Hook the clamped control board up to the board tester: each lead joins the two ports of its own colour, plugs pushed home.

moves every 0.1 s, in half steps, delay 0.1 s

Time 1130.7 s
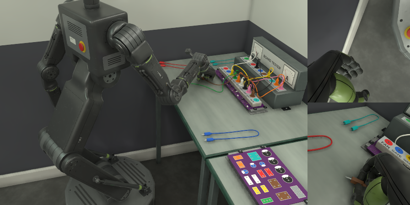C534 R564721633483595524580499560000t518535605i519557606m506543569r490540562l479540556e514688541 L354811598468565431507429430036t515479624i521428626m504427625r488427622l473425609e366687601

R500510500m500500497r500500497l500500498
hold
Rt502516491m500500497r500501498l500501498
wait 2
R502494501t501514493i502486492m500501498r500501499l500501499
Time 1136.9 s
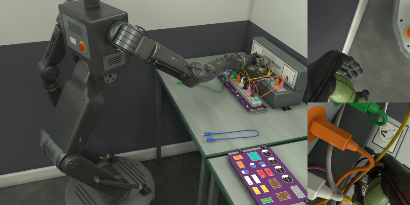C534 R640692608592524470530502595001t517535606i518556610m506545563r490544556l478542551e539665544 L354811598468565431507429430036t515479624i521428626m504427625r488427622l473425609e366687601

hold
R501508498505502510500
R501512498512500519500t504525483i506476480
R499516497512500515500t505526482i507475478
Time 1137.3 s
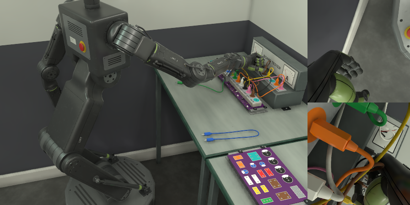C534 R640692608591529471530500595001t516535606i518556610m506545563r490544556l478542551e540664543 L354811598468565431507429430036t515479624i521428626m504427625r488427622l473425609e366687601

R497522498508500505500
R495524497504500500500i507474478
R495530497
R496534495502500501500
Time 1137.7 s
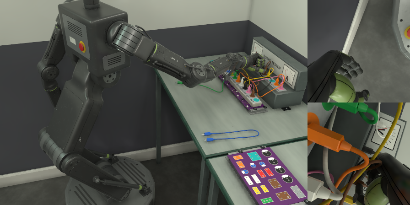C534 R640694607590534473530496595000t515536606i518557610m506545563r490544556l478542551e539665543 L353811597468565431507429430036t515479624i521428626m504427625r488427622l473425609e366687601

R495536492
R495534492501502503500
Ri507472476
hold
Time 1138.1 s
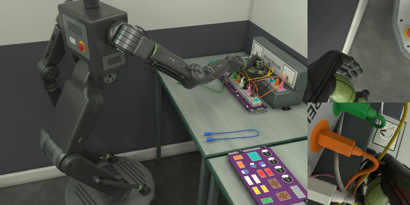C534 R639695607591534474530493595000t515537606i518558611m506545563r490544556l478542551e538666542 L353811598468565431507429430036t515479624i521428626m504427625r488427622l473425609e366687601

hold
R500518496495500504500
R501512498
R503506499493502503500
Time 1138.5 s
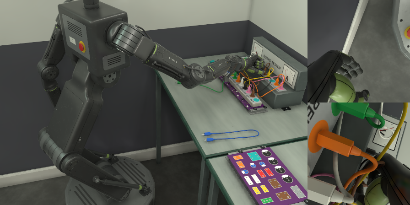C534 R639695607590534474530494595000t515537606i518558611m506545563r490544556l478542551e538666542 L354811598468565431507429430036t515479624i521428626m504427625r488427622l473425609e366687601

R503500502
R505494503494500501500
R504490505
R502490504497500501500
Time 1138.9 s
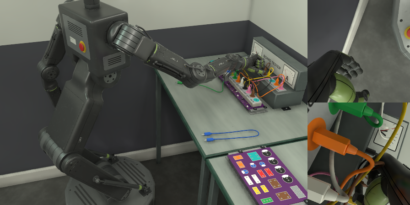C534 R640695607590534472530498595000t517536606i518557610m506545563r490544556l478542551e539665543 L354811598468565431507429430036t515479624i521428626m504427625r488427622l473425609e366687601

hold
hold
R499498502
hold
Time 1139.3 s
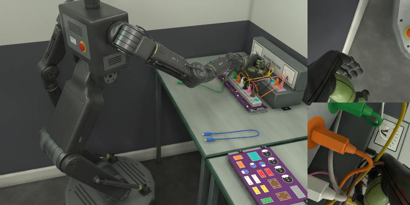C534 R640695607590534472530499595000t517536606i518557610m506545563r490544556l478542551e539665543 L354811598468565431507429430036t515479624i521428626m504427625r488427622l473425609e366687601

hold
R499498502
R500498500
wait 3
Rt505526482i507473478
Rt504523485i506476481m500499501r500499501l500499501
Rt502510494i503489490m500499505r500500503l500499503
Rt501496499i500504496m500499507r500498508l501498504
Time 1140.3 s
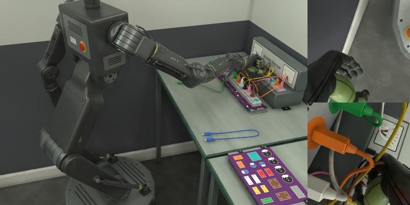C534 R640695607590534472530499595000t517536606i519557611m506544564r490543557l478541552e539665542 L354811598468565431507429430036t515479624i521428626m504427625r488427622l473425609e366687601

Rt500491501i499509497m500498508r500497508l501498507
Rt500490502i498509498m500499507r500498506
Rt500493501i498508500r500499503l500499504
Rt500498500i498505500m500501502
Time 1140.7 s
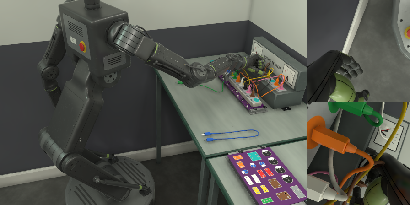C534 R640695607590534472530499595013t518527607i518566607m506543574r490540565l479539559e539665543 L354811598468565431507429430036t515479624i521428626m504427625r488427622l473425609e366687601

hold
R499498502t500501500
Ri499500500
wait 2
R496488502i499499501
R491470506
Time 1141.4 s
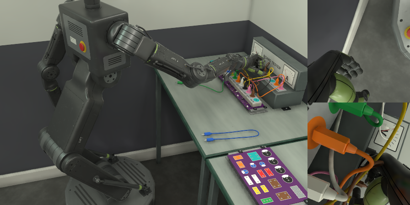C534 R640695607590534472530499595013t518528607i517568607m506544574r490540566l479539559e539665542 L354811598468565431507429430036t515479624i521428626m504427625r488427622l473425609e366687601

R483452508i499498500
R474440507502500501500
R454442494502500508500
R430454477503498518500i500499500
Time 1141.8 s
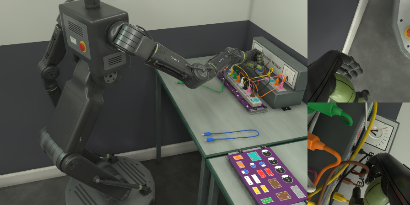C534 R635685609589536473530498595012t518528607i517567608m506544574r490540566l479539559e541664536 L354811598468565431507429430036t515479624i521428626m504427625r488427622l473425609e366687601

R414468460502494527500
R407478448501492532500
R407484445502492534500
R407486448504494535500e499476419
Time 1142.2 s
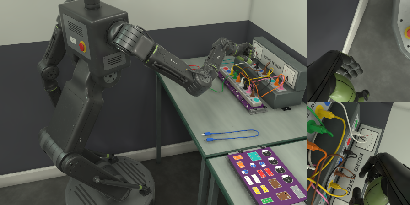C534 R616679600582553478525503597012t518528607i517566608m506544574r490540566l479539559e541662517 L354811598468565431507429430036t515479624i521428626m504427625r488427622l473425609e366687601

R411488446504494535500
R415492439502494534500
R430498424501494536500
R448506410502494537500
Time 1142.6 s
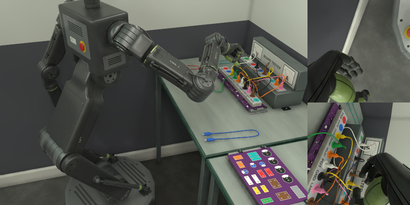C534 R596678588567572483518506598012t518528607i517566608m506544574r490540566l479539559e539655499 L354811598468565431507429430036t515479624i521428626m504427625r488427622l473425609e366687601

R462512400504494535500
R466514398504492535500
R467514399502492534500
R466514400502492534500
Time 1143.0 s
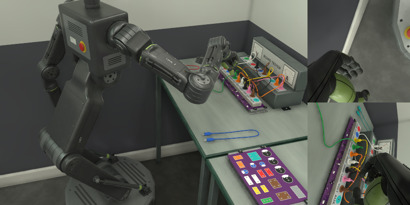C534 R586681566547587488510508599012t518528607i517566608m506544574r490540566l479539559e533636477 L354811597468565431507429430036t515479624i521428626m504427625r488427622l473425609e366687601

R467514403502492534500
R472514406502494534500e469362471
R476524404502496534500e472410485
R477538405503496533500
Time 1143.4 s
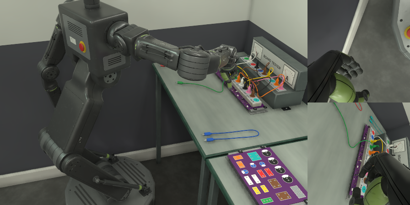C534 R578686546525596492502508600012t518528607i517566608m506544574r490540566l479539559e526609469 L354811597468565431507429430036t515479624i521428626m504427625r488427622l473425609e366687601

R475550408503494533500
R475554413502492534500
R474554415502492534500
R473556416502492534500
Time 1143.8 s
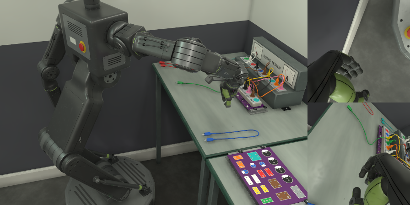C534 R571697526501600495495505600012t518528607i517566608m506544574r490540566l479539559e524609468 L354811597468565431507429430036t515479624i521428626m504427625r488427622l473425609e366687601

R474554422503494533500
R476548430501494529500
R479540447499494523500
R488534464500496519500
